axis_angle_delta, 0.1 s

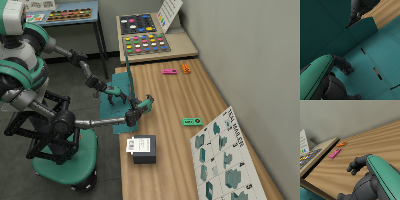R 645 -119 878, -10 92 -39, 99 12 3, 54, tips 19 13 125, 24 82 125, 6 82 126, -10 41 66, -22 39 59. L 494 -67 818, 10 0 -99, -99 1 -10, 53, tips 16 -13 124, 24 -81 126, 7 -81 125, -10 -40 66, -22 -39 60. Base. Camera 576 -974 1706, 10 71 -70, 99 -16 -3

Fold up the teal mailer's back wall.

right position: -1.3 -0.1 -1.5; rotation: -0.12 0.96 -0.27 8.4; gripper: 5.8; thumb: 0.0 -0.5 0.0; index: 0.0 -0.1 0.0; ring: 0.0 0.0 0.0; little: 0.0 0.0 0.0
left position: 0.0 0.2 -1.5; rotation: 0.18 0.98 -0.05 5.2; gripper: 5.8; thumb: -0.1 0.2 0.1; index: 0.0 -0.3 0.0; middle: 0.1 -0.2 0.1; ring: 0.0 0.0 0.1; little: 0.0 0.0 0.0
base: 0.0 0.0 0.0
